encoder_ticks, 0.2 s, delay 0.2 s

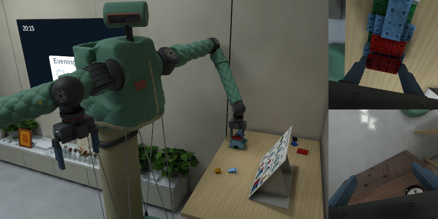R joints -56 76 74 129 95 -108 27, 441 -594 538, 0 0 -100, 0 100 0, 110. L joints 50 97 -101 118 65 -44 -45, 353 639 85, 0 0 -100, 97 24 0, 63. Torso joints 850. Base. Camera 1145 -990 970, -62 70 -35, 76 65 -4
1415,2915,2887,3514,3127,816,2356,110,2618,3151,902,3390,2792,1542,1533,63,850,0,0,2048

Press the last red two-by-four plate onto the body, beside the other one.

1415,2915,2887,3514,3127,816,2356,110,2614,3145,900,3382,2790,1549,1533,53,850,0,0,2048
